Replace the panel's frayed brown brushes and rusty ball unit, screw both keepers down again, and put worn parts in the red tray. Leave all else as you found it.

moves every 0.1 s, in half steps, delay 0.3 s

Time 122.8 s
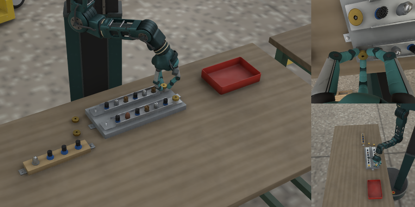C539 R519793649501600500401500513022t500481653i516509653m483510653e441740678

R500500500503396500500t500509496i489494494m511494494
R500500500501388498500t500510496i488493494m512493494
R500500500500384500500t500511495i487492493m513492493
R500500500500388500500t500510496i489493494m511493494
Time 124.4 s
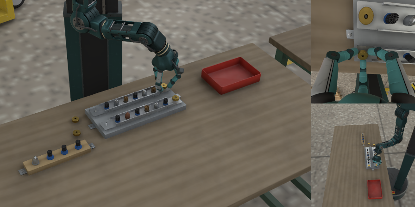C539 R519793649499600501400499499028t500477652i519511652m481511652e443740678

R499502502500470500500t500506497i493496496m509495495
R499502502500428500500t500511494i487492492m515491491
R498500499500400500500t500514493i484491491m517490490
R500500500502388501500t500513494m516491491
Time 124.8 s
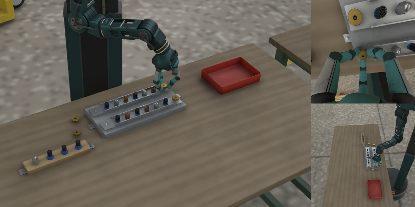C539 R519793649500600500401500515021t500481653i516509653m484509654e441740678

R500498500500386500500
R498498499501384498500
R498498499501408498500t500506497i492496496m508495496
R500498500502452501500t500500499i500500501m501500500
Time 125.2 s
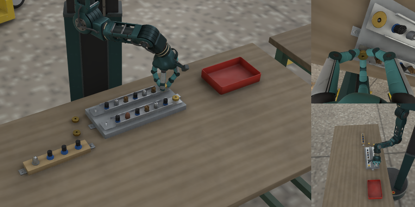C539 R519793649500600500412499453019t500482652i515509652m485509652e448741676

R500498500500512503500t500499500i501500500m499500500
R498498499499568502500t500499500i501501500m499501500
R497500500500602500500t500498500i502501499m499501499
R499500502500614500500t500497500i502501500m498501500
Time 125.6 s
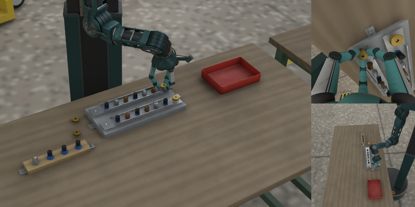C539 R519793649500600500455500410020t500481652i516509652m484509652e456740670

R500500500498614499500i502501500m498501500
R500500500498610499500
R502500501500590497500t500504501i497498501m504498500
R502498501500548497500
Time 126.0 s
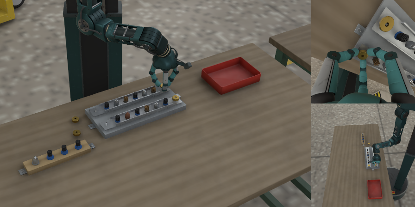C539 R519793649499600501412499453025t500478652i518510652m483510652e448741675

Rt500504500
R500500500500502500500i498499499m502499499
R500502500499486502500t500505498i494497497m507496497
R500502500499446502500t500508496i490494494m511494494
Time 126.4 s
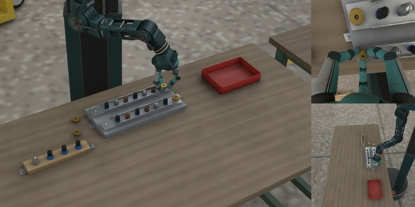C539 R519793649500600500401500512023t500480653i517510653m483510653e441740678

R500500500502410501500t500510496i488493494m513493494
R500500500503392500500i489494494
R500500500501388498500t500510495i488493493m513493493
R500500500500386500500t500512494i486492492m514492492
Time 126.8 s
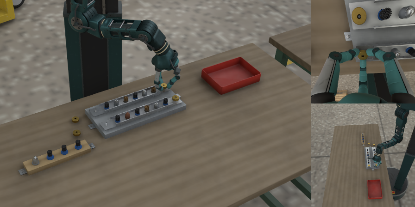C539 R519793649500600500400500497020t500481653i515509652m484509653e442740678

R500498500500394500500t500509496i490494495m511494494
R502498501500434500500t500502499i497498499m503498499
R502498501500488500500t500499500i501500500m499500500
R500498500500548500500t500498500i501501500m499501500
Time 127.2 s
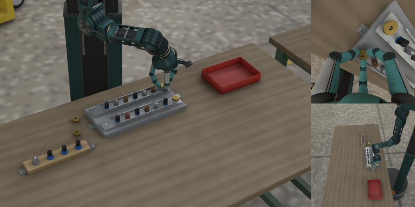C539 R519793649500600500432500427019t500482652i515509652m485509652e452741673

R500500500500594500500t500498500i502501500m499501500
R499500502500614500500t500498500i502501500m499501500
R499500502500614500500t500497500i503502500m497501500
R500500500500612500500
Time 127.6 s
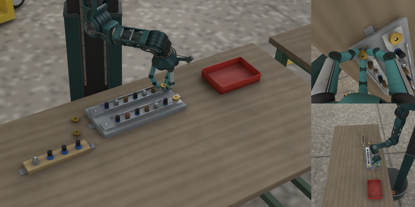C539 R519793649500600500444500417023t500480652i516509652m483510653e454740671

R501500498498604499500t500502500i498499500m503498500
R502498501498568499500t500505500i496498500m505497500
R500500503498528499500t500505500
R500500500t500505500i496498500m504498499
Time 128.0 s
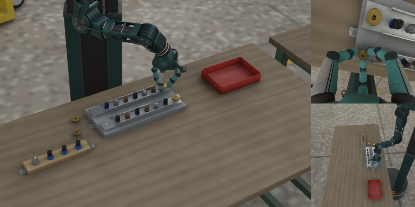C539 R519793649499600501401499484028t500477652i519511652m481511653e444740677

Rt500502499i497498499m504497498
Rt500507496i490495495m511494494
Rt500512494i485491491m517490490
R500500500500496500500t500513494i484491491m518490490
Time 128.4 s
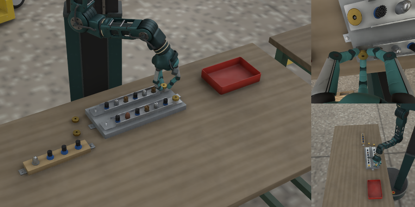C539 R519793649500600500401500515022t500480653i517510653m484509653e441740678

R500500500500462500500
R500500500502422501500
R500500500500398500500
R500500500501388498500
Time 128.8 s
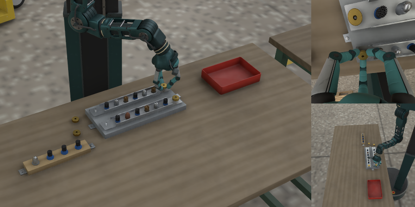C539 R519793649500600500401500511019t500482652i515509652m485509652e441740678

R500500500501384498500
R500498500500384500500t500510495i486492492m515491491
R500498500500418500500t500505498i494496497m507496497
R500498500502462501500t500499500i501500500m500500501
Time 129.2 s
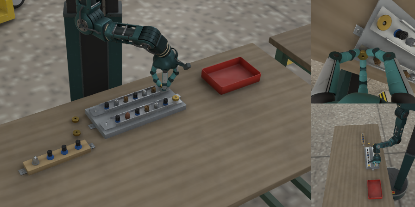C539 R519793649500600500419500442018t500482652i515509652m485509652e448741675

R497498500502524501500m499500500
R497500500500576500500t500498500i501501500m499501500
R497500500500608500500t500498500i502501500m499501499
R499500502500616500500t500497500i503502500m497502500
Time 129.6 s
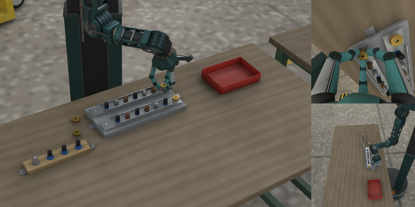C539 R519793649500600500454500411021t500481652i516509652m484509653e456740670

R502500501500614500500t500497500m498501500
R500500500498608499500m498501500
R503500500498582499500t500505500i496498500m505497499
R502500501498540499500t500505500
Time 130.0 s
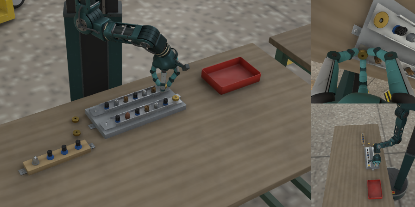C539 R519793649499600501405500467027t500478652i519511652m482511653e447741676

Rt500505500m505497500
Ri496498500m500500499
R500500500500478500500t500505498i494497497m507496497
R498500499500438500500t500509496i489493494m513493493
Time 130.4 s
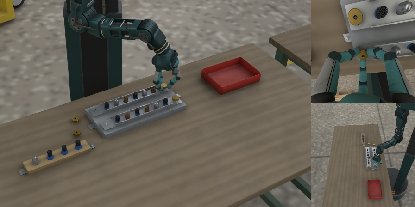C539 R519793649500600500401500514022t500480653i517510653m483510653e441740678

R500500500502406501500
R500500500500390500500t500510495i489494494
R500500500500386500500t500511495i488493493m513492493
R500500500500384500500t500512494i486492492m515491492
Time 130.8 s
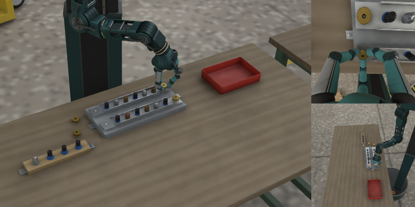C539 R519793649500600500401500486019t500481652i515509652m484509652e443740678

R500498500503400500500t500507497i491495496m509495496
R500498500503444500500t500501500i499499500m502499500
R500498500500498500500t500499500i501500500m499500500
R500498500499556502500t500498500i501501500m499501500
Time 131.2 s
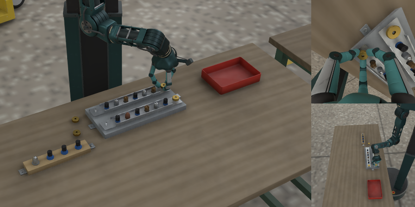C539 R519793649500600499442500418019t500482652i515509652m485509652e453741672

R500500500499598502500t500498499i502501499m498501499
R500500500500614500500t500498500i502501500
R499500502500614500500t500497500i503502500m497502500
R500500500498610499500t500498500m498501500
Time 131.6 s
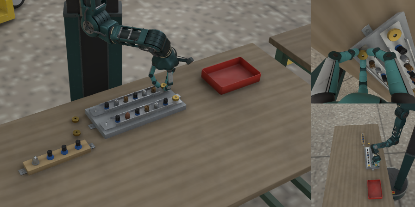C539 R519793649500600500433500425023t500479653i517510652m483510653e454740671

R500500500498596499500t500503500i497499500m503498500
R502498501500560497500t500505500
Ri496498500
R500500500t500505500i496498500m504498500
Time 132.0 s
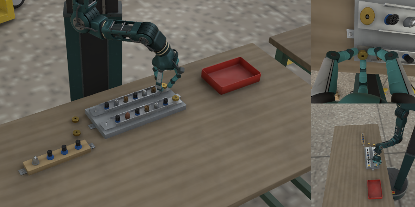C539 R519793649499600500401499487028t500477652i519511652m481511652e444740677

R500502500500490500500t500503499i496498498m503498498
R500502500499454502500t500506497i491495495m509495495
R499502502499416502500t500509495i488493493m512493493
R500500500500394500500
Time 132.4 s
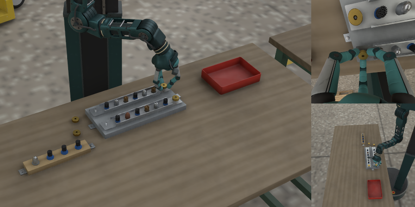C539 R519793649500600500401500513021t500481653i517510653m484509653e441740678

R500500500503386500500t500510496i488493494m512493494
R500500500501384498500t500511495i486492493m514492493
R498500499500390500500t500509496i488493494m512493494
R500498500500428500500t500503499i496497498m505497498
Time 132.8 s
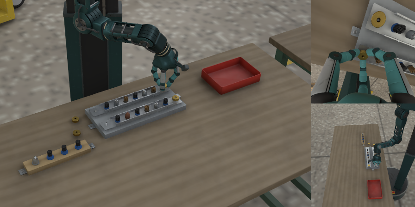C539 R519793649500600500411500455019t500482652i515509652m485509652e446741676

R500498500502476501500t500499500i501500500m499500500
R498500499502536501500t500498500i501501500
R498500499499586502500t500498500i502501500m499501500
R497500500499610502500t500498500i502501500m498501500
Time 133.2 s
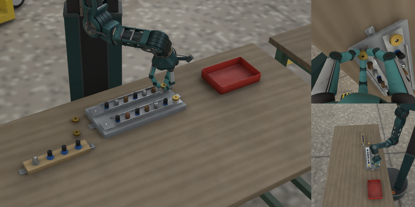C539 R519793649500600500453500411019t500482652i515509652m484509652e456740670

R499498502498616499500t500498500i502501500
R499500502498612499500t500498500i502501500
R502500501498606499500t500501500i499500500m501500500
R503500500500574497500t500505500i496498500m504498500
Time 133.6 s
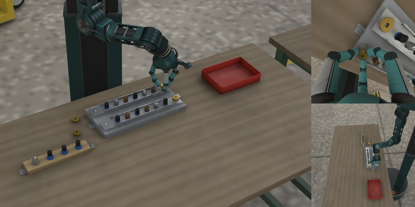C539 R519793649499600500412499452025t500478653i518510652m482510652e450741674

hold
R500500500500508500500t500505500i496498500m500500501
Rt500502499i498499499m503498499
R499500502500470500500t500507497i493496496m509495495
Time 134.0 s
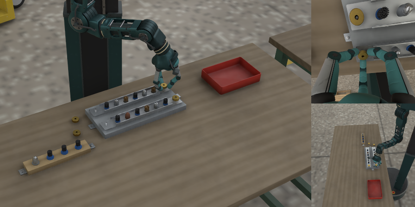C539 R519793649500600500401500513023t500480653i517510652m482510653e442740678

R499500502500428500500t500509495i489494494m514492493
R500500500500400500500m512493493
R500500500500390500500t500510495i489494494
R500500500500386500500t500511495i487493493m513493493
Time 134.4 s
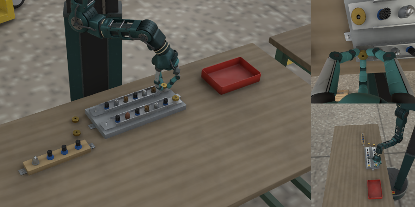C539 R519793649500600500400500500020t500481653i515509652m484509652e442740678

R500498500500384500500t500512494i486492492m514492492
R500498500502408501500t500506498i493496497m507496497
R500498500502452501500t500499500i500500501m501500500
R500498500500510500500i501501500m499500500
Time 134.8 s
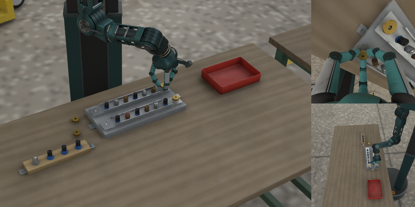C539 R519793649500600499430500428019t500482652i515509652m484509652e450741674

R500500500500568500500t500498500i502501500m499501500
R498500499500604500500t500498499i502501499m499501499
R497500500500616500500t500498500i503501500m498501500
R499500502500614500500t500498500m498501500
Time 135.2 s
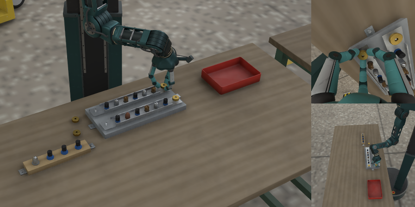C539 R519793649500600500446500416022t500480652i516509652m483510653e456740670

R500500500498608499500i502501500
R503498500498590499500t500504500i497498500m503498500
R502498501498550499500
R502500501500518500500t500505500m504498500
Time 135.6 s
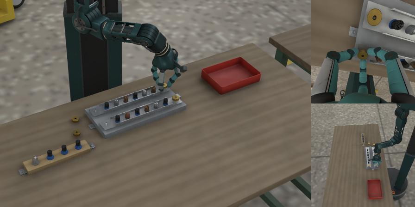C539 R519793649499600501402499482027t500478652i519511652m481511652e445740677

Rt500502500i496498500m499500500
R499502502500500500500t500504499i495497498m505497498
Rt500507496i490494494m511494494
Rt500509495i488493493m513493493
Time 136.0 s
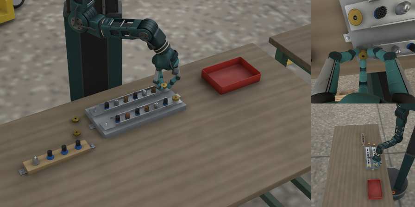C539 R519793649500600500401500514022t500481653i517510652m483510653e442740678

R499500502500484500500t500510495i487493493m513492493
R499500502500446500500
R499500502500410500500t500511495i486492493m514492493
R500500500502392501500t500512495i485492492
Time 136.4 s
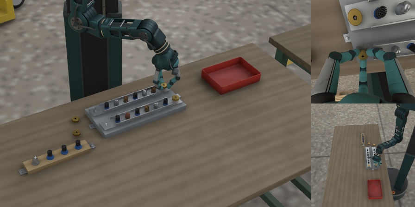C539 R519793649500600500401500514019t500482652i515509652m484509652e441740678

R500500500502386501500
R498500499501384498500m514492492
R497500500501394498500t500508497i490494495m510494495
R497498500500436500500t500502499i497498499m503498499
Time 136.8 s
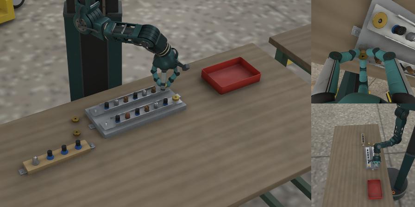C539 R519793649499600500413499451019t500483652i515509652m485509652e447741676

R498498499502486501500t500499500i501500500m499500500
R498500499502546501500t500499500i501501500m499501500
R497500500499592502500t500498500i501501500m499501500
R499500502499612502500t500498500i502501500m498501500
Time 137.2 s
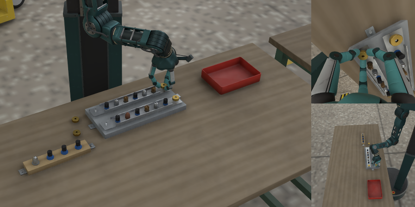C539 R519793649501600500454500411019t500482652i516509652m484509652e456740670

R500500500498614499500t500498499
R500500500498610499500
R502500501498602499500t500502500i499499500m501499500
R503498500500566497500t500503500i496498500m504498500
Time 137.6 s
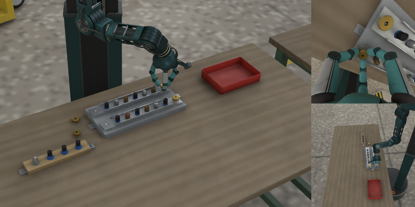C539 R519793649499600500411499455025t500479652i518510652m482510652e449741675

hold
R500500500500506500500t500504500i496498500m499500500
R499500502500498500500t500502500i498499499m503498499
R499500502500462500500t500506497i492495495m510494495
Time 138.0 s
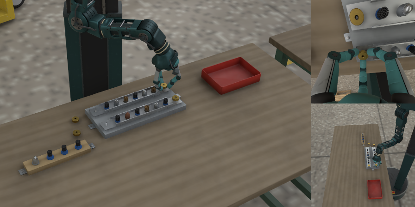C539 R519793649500600500401500513023t500480652i516509652m482510653e442740678

R499502502502422501500
R500500500500398500500m508495496
R500500500500388500500t500507497i491495496m509495496
R500500500500384500500t500508497i490494495m510494495
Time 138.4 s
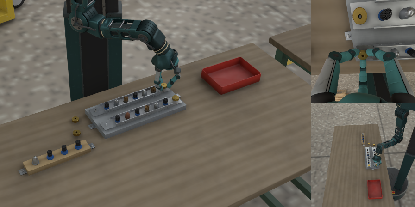C539 R519793649500600500400500496020t500481652i515509652m484509652e442740678

R500498500500386500500
R500498500501418498500t500504499i495497498m505497498
Rt500499500i501500500m499500500
R500500500502526501500t500498500
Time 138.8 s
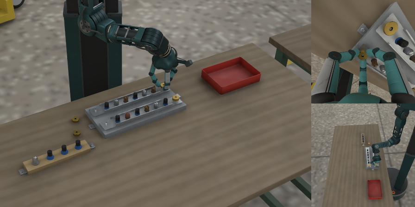C539 R519793649500600500434500425019t500481652i515509652m484509652e451741673

R500500500500578503500t500498500i502501500m499501500
R499500502499606502500t500498500i502501500m498501500
R499500502498614499500t500498500
R500500500498612499500t500499500
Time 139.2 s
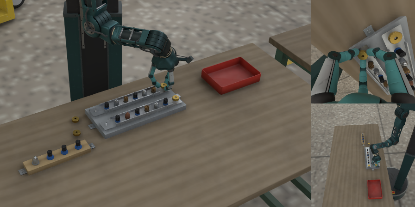C539 R519793649500600500448501415022t500480652i516509652m483510652e455740671

R500500500500608500500i501501500m499501500
R502498501498584499500t500504500i497498500m504498500
R502498501500544497500
Rt500504500
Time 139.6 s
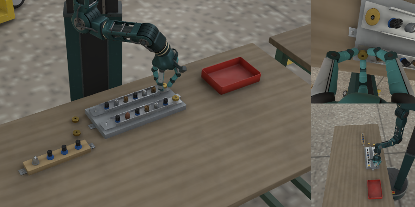C539 R519793649499600500401499486027t500478652i518510652m481511652e445740677

Rt500504500i501500500
R500502500499476502500t500504498i494497497m506497497
R500502500499436502500t500508496i488493494m512493494
R497502500500404500500
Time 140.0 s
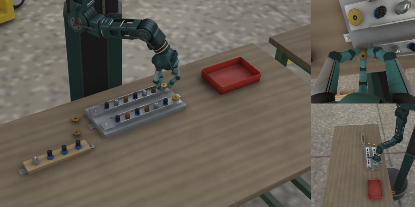C539 R519793649500600501401500515022t500481653i517510653m483510653e441740678

R498500499501390498500t500509496i488493494m512493494
R500500500500386500500t500510496i487493494m513493493
R500500500500384500500t500511495i486492493m515492492
R500500500500402500500t500507497i491495496m509495496
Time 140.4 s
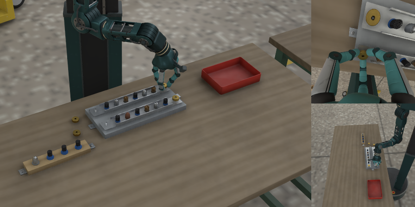C539 R519793649500600500406500466019t500482652i516509652m485509652e445740677

R500500500502444501500t500501499i499499499m502499499
R498500499502498501500t500499500i501500500m499500500
R498500499500556500500t500498500i501501500m499501500
R497500500500598500500t500498500i502501500m499501500
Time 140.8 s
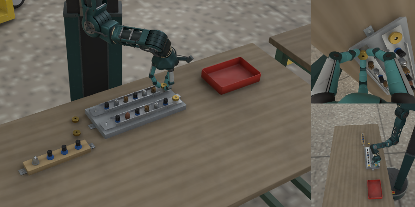C539 R519793649501600500453500412019t500482652i515509652m485509652e455740671

R499500502500614500500t500497500i502501500m498501500
R500498500500614500500t500497500i502501500
R500498500500610500500
R502500501498596499500t500503500i498499500m503498500
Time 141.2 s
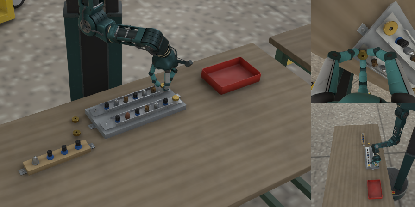C539 R519793649500600501419500441024t500479652i517510652m483510652e451741673

R504500501498558499500i496498500m504497500
R502500501t500504500
Rt500504500i496498500m500500499
R500500500500490500500t500502500i501500500m500500499
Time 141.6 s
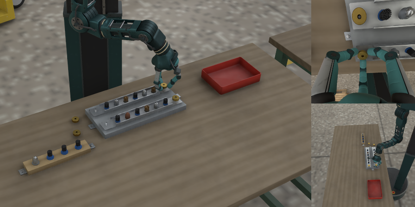C539 R519793649500600500400500510025t500478652i518510652m483510653e442740678

R500500500500454500500t500504498i494497497m508495496
R500500500500418500500t500507496i489494494m514492494
R500500500500396500500m512493495
R500500500500388500500t500508496i489494494m512493494
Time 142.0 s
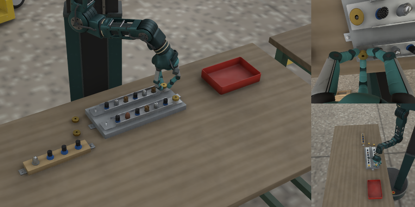C539 R519793649500600500400500507022t500481653i516509653m482510653e442740678

R501500498501384498500t500510496i488493494m513493494
R501500498501388498500t500508497i489494495m511494495
R502498501500426500500t500503499i496498498m504498498
R502498501502476501500t500499500i501500500m499500500
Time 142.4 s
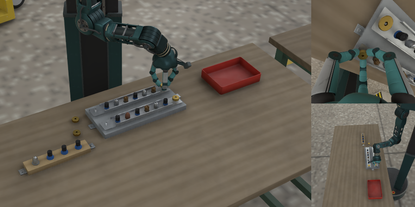C539 R519793649500600500422500437019t500481652i515509652m485509652e449741675

R502500501502538501500t500498500i501501500
R500500500499586502500t500498500i502501500m499501500
R499500502499612502500t500497500i502501500m499501500
R499500502500616500500i502501500
